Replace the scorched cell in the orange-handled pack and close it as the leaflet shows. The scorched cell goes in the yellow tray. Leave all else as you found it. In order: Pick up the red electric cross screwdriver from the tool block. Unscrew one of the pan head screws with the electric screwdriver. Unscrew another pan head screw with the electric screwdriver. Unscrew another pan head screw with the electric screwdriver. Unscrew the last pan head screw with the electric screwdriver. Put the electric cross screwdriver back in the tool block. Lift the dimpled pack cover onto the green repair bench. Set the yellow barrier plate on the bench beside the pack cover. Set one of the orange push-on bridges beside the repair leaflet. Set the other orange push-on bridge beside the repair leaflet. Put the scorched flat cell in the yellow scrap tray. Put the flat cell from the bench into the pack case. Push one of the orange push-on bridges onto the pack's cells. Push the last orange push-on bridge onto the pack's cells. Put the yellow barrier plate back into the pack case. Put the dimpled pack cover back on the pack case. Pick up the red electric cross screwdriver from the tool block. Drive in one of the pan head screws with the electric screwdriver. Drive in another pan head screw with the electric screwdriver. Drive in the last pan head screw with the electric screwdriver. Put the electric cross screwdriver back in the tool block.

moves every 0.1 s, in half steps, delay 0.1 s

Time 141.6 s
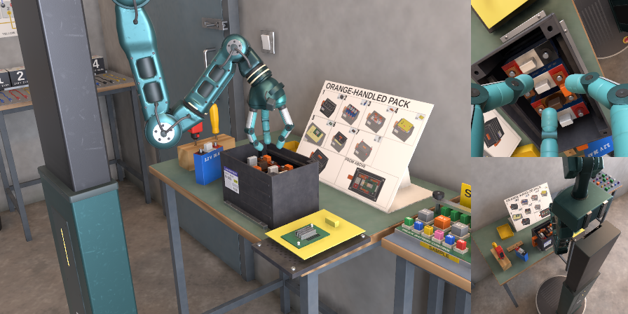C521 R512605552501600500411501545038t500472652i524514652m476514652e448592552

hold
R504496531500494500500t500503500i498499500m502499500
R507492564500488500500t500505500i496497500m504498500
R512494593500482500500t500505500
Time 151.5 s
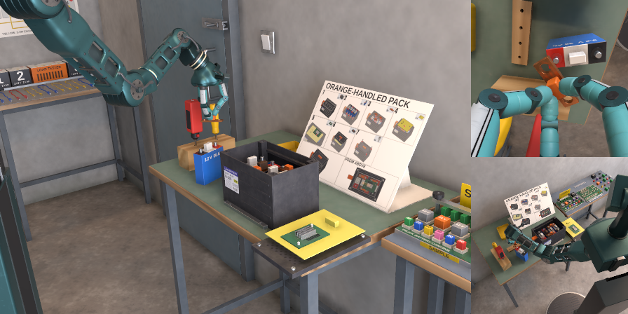C521 R474606632506600503402507481005t500494648i517510653m494503649e422570572

B500500499
R500500500 B505500493
B514500481
B524499464
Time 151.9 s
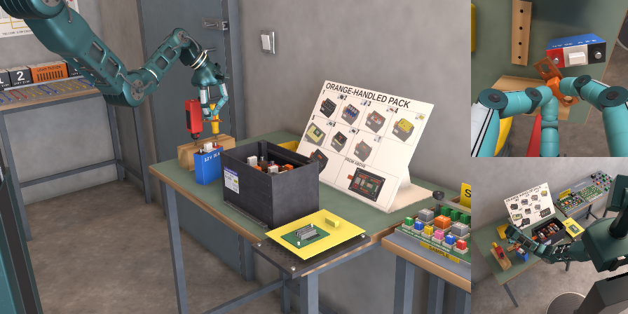C521 R474606632506600504402507482005t500494648i517510653m494503649e423570572

R511504499 B533498446
R514504496 B542497432
Rt500514491i468482478m521488483 B549496423
R506500496t500516489i465480474m524486479 B554495417
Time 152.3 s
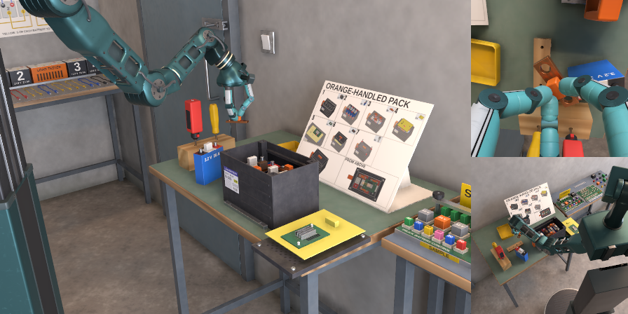C521 R499606623507600503401507492005t500494648i517510653m494503649e441570568

Rt500519486i462478469m527484475 B557494414
Rt500520485i461477467m529484473 B558494413
B557494416
Rt500518487i463479471m526485476 B554494422
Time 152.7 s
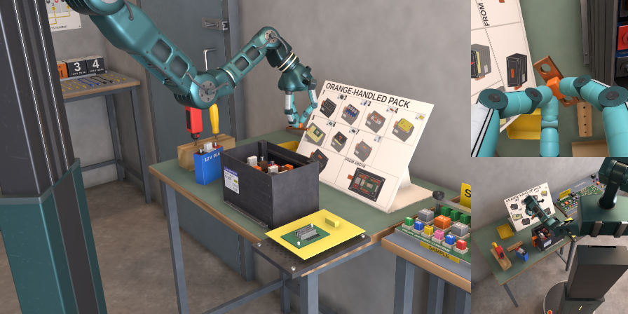C521 R543606594507600501401507515005t500494648i517510653m494503649e474570555

Rt500513491i469482478m521488483 B550494429
Rt500512492i470483479m520489484 B544495441
B536496454
R492496504t500515490i466481476m523487481 B526497469
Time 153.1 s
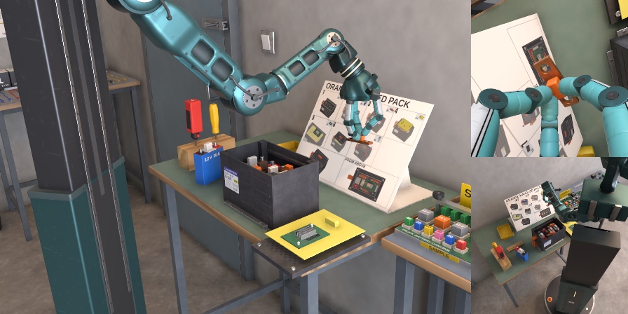C521 R579607557507600500407506537005t500494648i517510653m494503649e504570533

Rt500518488i463479472m526485477 B516497482
Rt500520485i461477467m529484473
R494498506
hold
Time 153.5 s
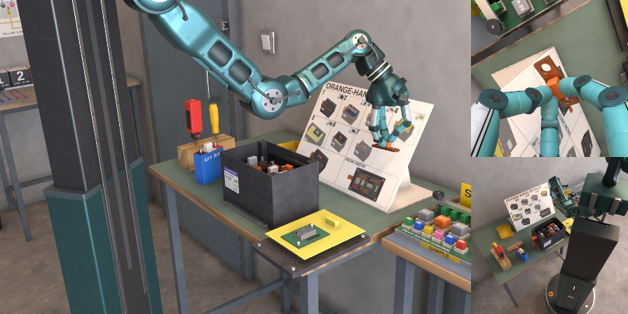C521 R586607548507600500409506542005t500494648i517510653m494503649e508570529

hold
hold
hold
hold
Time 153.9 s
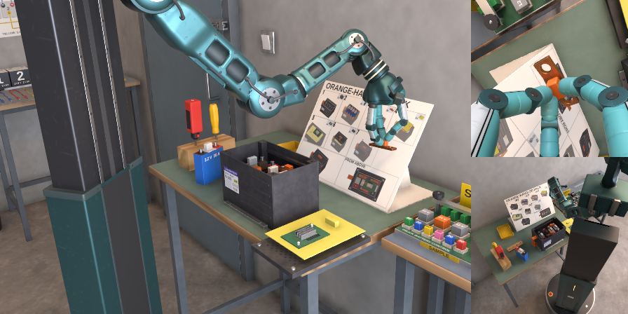C521 R585606549507600499409507541005t500494648i517510652m494503649e508570530

hold
hold
R483514524502490501500 B500500500
R469532546502480501500
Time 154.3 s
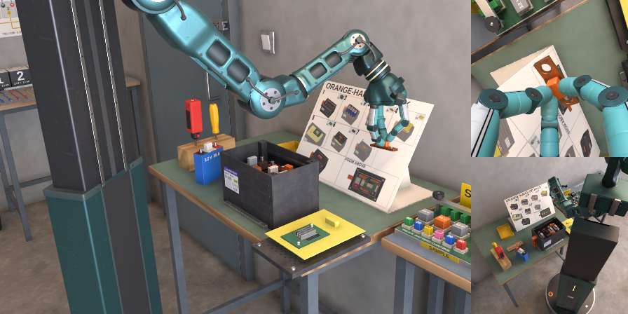C521 R585606549507600500409507541005t500494648i517510652m494503649e507570530

R456548565501474503500
R450552576501472503500t500518487i463479471m526485476
R448556582502478501500t500513491i469482478m521488483
R447558581502486501500t500512492i470483480m520489484
